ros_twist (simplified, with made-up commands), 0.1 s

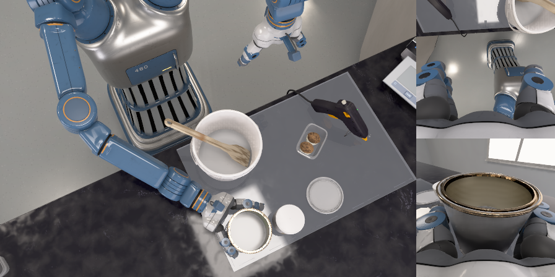R 792 21 86, 84 54 -9, 54 -84 1, 115, tips 0 -70 116, 15 70 117, -16 69 118. L 456 242 321, 0 0 -100, 0 -100 0, 115, tips 0 72 116, 15 -71 117, -15 -71 117. Camera 801 -82 1098, -26 12 -96, 43 90 0

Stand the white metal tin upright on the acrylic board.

right_twist: {linear: {x: -0.005, y: -0.002, z: 0.002}, angular: {x: 0.00, y: 0.00, z: 0.00}}
right_gripper: {position: 0.115}
right_thumb: {thumb_x: 0.000, thumb_y: 0.000, thumb_z: 0.000}
right_index: {index_x: 0.000, index_y: 0.000, index_z: 0.000}
right_middle: {middle_x: 0.000, middle_y: 0.000, middle_z: 0.000}
left_twist: {linear: {x: 0.000, y: 0.000, z: 0.000}, angular: {x: 0.00, y: 0.00, z: 0.00}}
left_gripper: {position: 0.115}
left_thumb: {thumb_x: 0.000, thumb_y: 0.000, thumb_z: 0.000}
left_index: {index_x: 0.000, index_y: 0.000, index_z: 0.000}
left_middle: {middle_x: 0.000, middle_y: 0.000, middle_z: 0.000}
